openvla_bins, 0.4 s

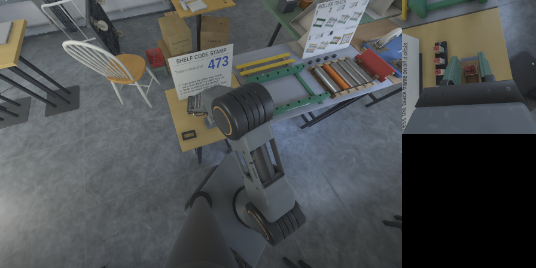R 119 -132 712, 77 -2 64, 31 88 -36, 36. Base. Camera 1524, 0 -37 -93

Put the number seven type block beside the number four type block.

128 125 120 128 128 128 103 128 128 128
